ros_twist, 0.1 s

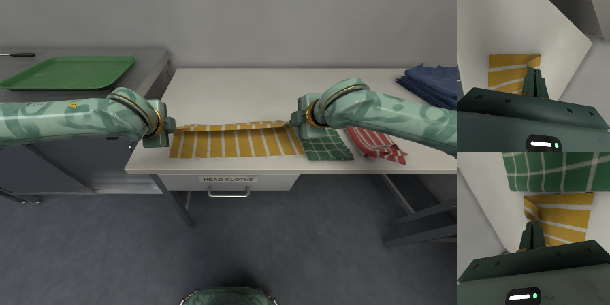R 616 -211 875, 66 5 -75, -75 -6 -66, 2. L 585 187 877, 67 5 -74, 74 5 67, 2. Base. Head 0 50. Camera 225 0 1194, 64 0 -77, 0 -100 0

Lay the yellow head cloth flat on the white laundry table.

right_twist: {linear: {x: -0.065, y: -0.007, z: -0.098}, angular: {x: 0.01, y: -0.01, z: 0.09}}
right_gripper: {position: 0.004}
left_twist: {linear: {x: -0.074, y: -0.009, z: -0.097}, angular: {x: -0.01, y: -0.04, z: 0.06}}
left_gripper: {position: 0.003}
cmd_vel: {linear: {x: 0.000, y: 0.000}, angular: {z: 0.00}}
head: {pan: 0.00, tilt: 0.00}
